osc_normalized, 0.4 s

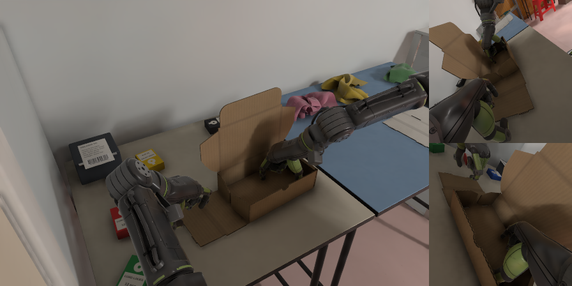R 534 15 16, 1 0 -100, 85 53 1, 52, tips 14 0 124, 15 91 125, 6 44 74, -10 40 66, -21 39 60. L 547 274 28, 3 -8 -100, -20 98 -8, 32, tips 16 -14 108, 16 -80 109, 7 -43 74, -10 -40 67, -21 -39 59. Base. Camera 70 495 616, 69 -42 -59, -54 -84 -3

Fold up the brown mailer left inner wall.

[0.000, 0.000, 0.000, 0.000, 0.000, 0.000, 0.23, -0.016, -0.009, -0.007, -0.002, -0.028, 0.001, 0.000, 0.000, 0.000, 0.000, 0.000, 0.000, 0.000, 0.000, 0.000, -0.012, -0.004, -0.173, -0.010, 0.008, 0.013, 0.33, 0.000, 0.000, 0.000, 0.000, 0.000, 0.000, 0.000, 0.000, 0.000, 0.000, 0.000, 0.000, 0.000, 0.000, 0.000, 0.000, 0.000, 0.000]
